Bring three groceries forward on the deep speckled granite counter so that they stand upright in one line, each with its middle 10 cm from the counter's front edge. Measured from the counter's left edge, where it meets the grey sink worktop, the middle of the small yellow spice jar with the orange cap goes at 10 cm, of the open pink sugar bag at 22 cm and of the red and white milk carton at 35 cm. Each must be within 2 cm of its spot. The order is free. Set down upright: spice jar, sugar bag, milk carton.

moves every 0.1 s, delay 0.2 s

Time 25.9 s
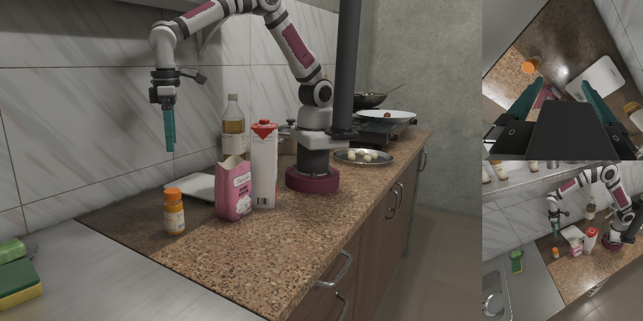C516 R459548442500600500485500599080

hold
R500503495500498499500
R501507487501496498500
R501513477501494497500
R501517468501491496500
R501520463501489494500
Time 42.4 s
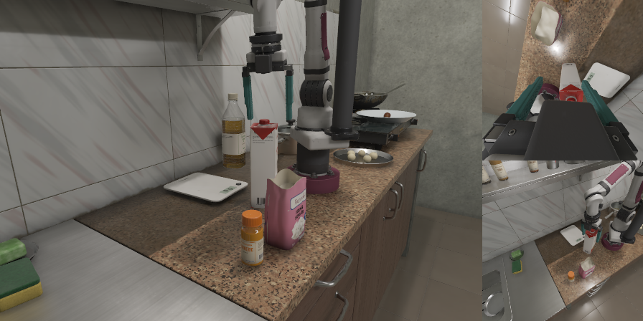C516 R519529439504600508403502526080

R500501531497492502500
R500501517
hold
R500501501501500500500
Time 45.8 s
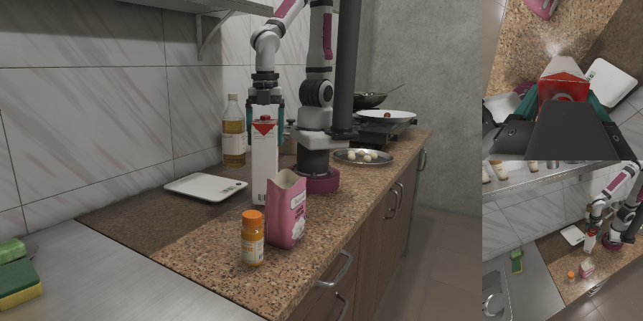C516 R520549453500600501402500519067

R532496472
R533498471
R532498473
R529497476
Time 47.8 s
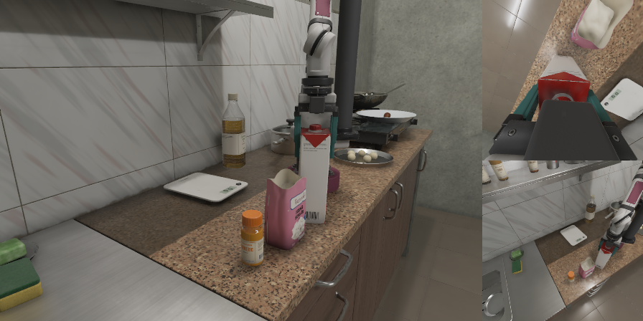C516 R546553432500600500402500519067

hold
hold
hold
R500488501
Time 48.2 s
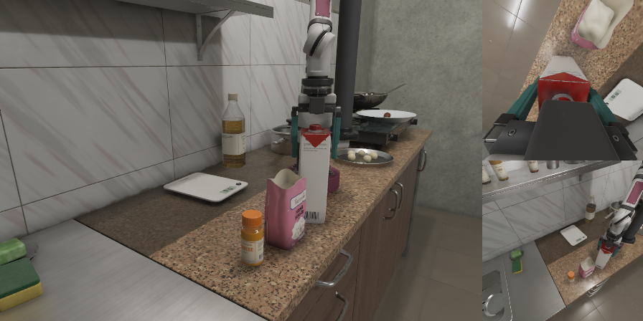C516 R546553432500600500402500519080

R500474500
R500461500
R499452499
R495451494
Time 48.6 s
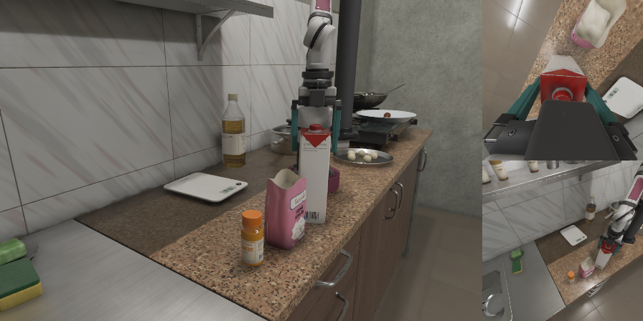C516 R546546433500600500402500519080

R489458487
R478475475
R467491464
R463500460
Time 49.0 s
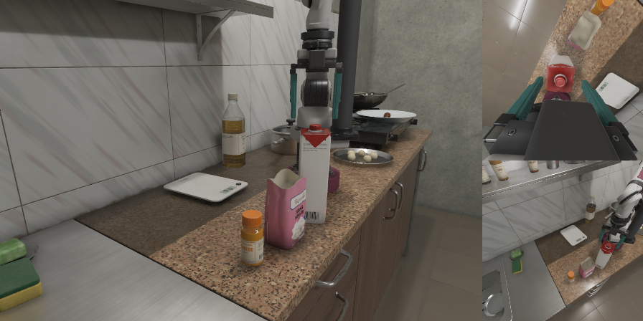C516 R542526428500600499402500519080

R463502459
R463505458
R463509459
R464517461
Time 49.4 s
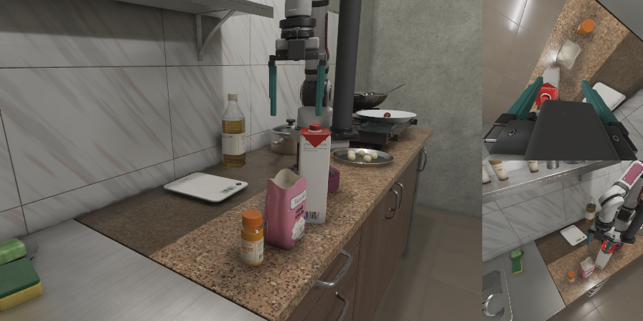C516 R527526410501600501402501519080

R468526464
R474537471
R479545477
R484550483
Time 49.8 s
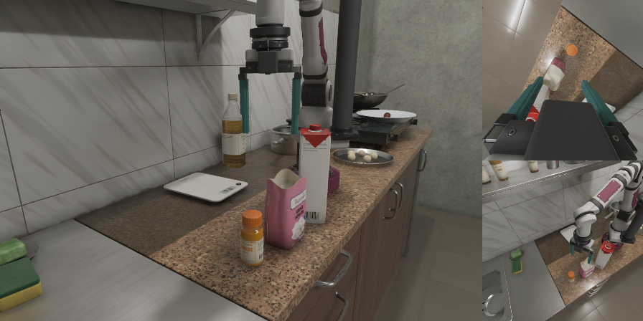C516 R514535394501600502402501519080

R489550488
R493544492
R495533494
R497518496
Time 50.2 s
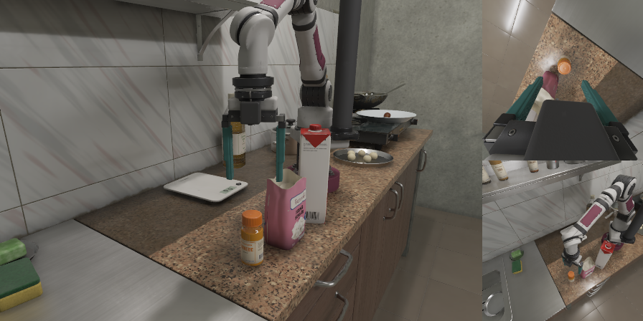C516 R508556387501600501402501519080

R499506499
hold
hold
R500509500
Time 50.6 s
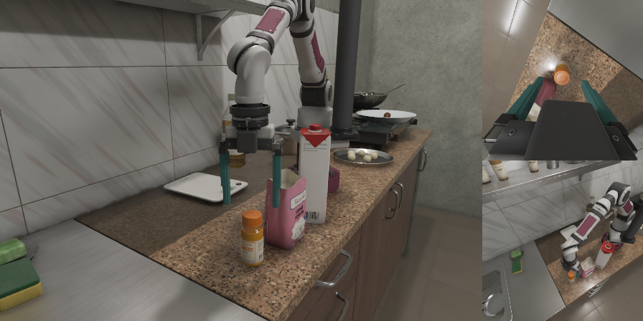C516 R507562386500600500402500519080

R500519500
R500526499
R500529499
R500530500
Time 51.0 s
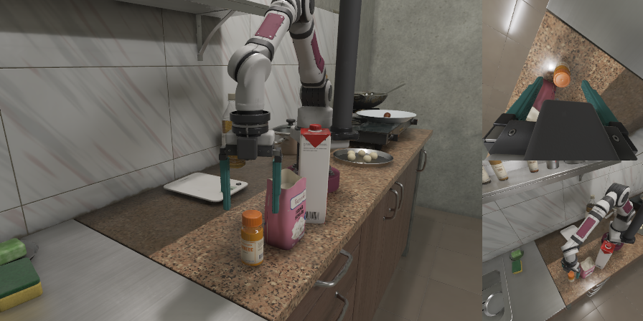C516 R507568386500600500402500519080

R501528500
R501522500
R500515500
R499507500
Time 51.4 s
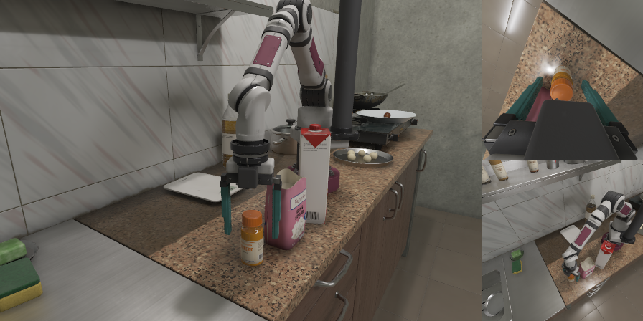C516 R507581386500600500402500519080

R500502500
hold
R500500500500500500460
R500500500500500500460
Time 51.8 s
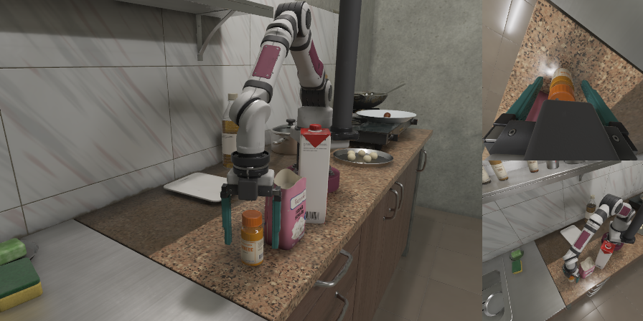C516 R507584386500600500402500519080

R500500500500500500460
R500500500500500500460
R500500500500500500460
R500500500500500500460
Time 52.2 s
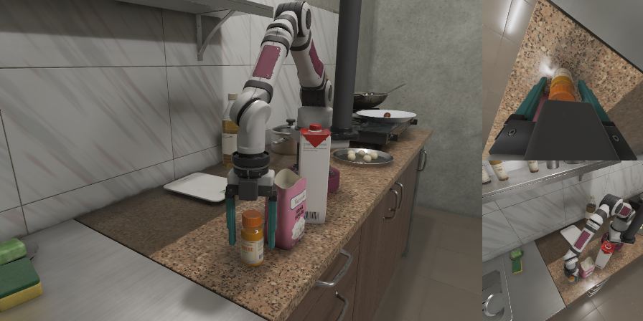C516 R507584386500600500402500519050

R500500500500500500490
R500500500500500500490
R500500500500500500490
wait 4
R500495499
R501491497
